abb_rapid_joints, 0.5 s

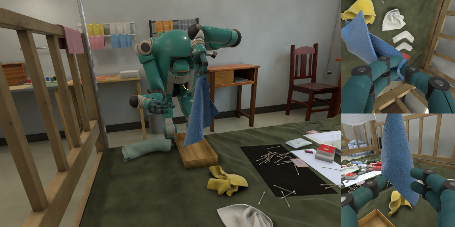R joints 43 -11 46 104 68 -78 12, 575 -193 325, 77 64 -2, 64 -77 0, 35, tips 0 -27 145, 12 25 147, -12 26 146. L joints 118 29 -68 72 55 -77 -110, 699 -63 475, 62 -9 -78, 79 2 62, 0, tips 0 8 146, 12 -2 146, -12 -2 147. Torso joints 351. Base. Camera 1448 -365 597, -93 19 -32, 22 97 -6
T_ROB_R: MoveAbsJ [43.0,-11.4,46.2,103.9,67.7,-77.5,12.5], vmax, fine, tool0;
T_ROB_R: g_MoveTo 35.3;
T_ROB_R: Set_thumb [0.0,-26.7,145.3];
T_ROB_R: Set_index [11.5,25.4,146.6];
T_ROB_R: Set_middle [-11.5,26.0,146.3];
T_ROB_L: MoveAbsJ [117.8,28.7,-68.2,71.7,54.5,-77.0,-110.0], vmax, fine, tool0;
T_ROB_L: g_MoveTo 0.0;
T_ROB_L: Set_thumb [0.0,7.5,145.6];
T_ROB_L: Set_index [11.5,-1.6,145.6];
T_ROB_L: Set_middle [-11.5,-2.1,147.1];
Set_torso [350.7];
Set_base [0.0,0.0,0.0];

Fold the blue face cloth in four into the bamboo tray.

T_ROB_R: MoveAbsJ [42.5,-11.1,46.1,101.0,70.1,-77.8,8.9], vmax, fine, tool0;
T_ROB_R: g_MoveTo 34.9;
T_ROB_R: Set_thumb [0.0,-26.5,145.4];
T_ROB_R: Set_index [11.5,25.4,146.9];
T_ROB_R: Set_middle [-11.5,25.9,146.3];
T_ROB_L: MoveAbsJ [117.8,28.3,-68.4,71.2,54.4,-77.1,-110.2], vmax, fine, tool0;
T_ROB_L: Set_thumb [0.0,-22.6,125.9];
T_ROB_L: Set_index [11.5,19.8,132.5];
T_ROB_L: Set_middle [-11.5,23.4,131.9];
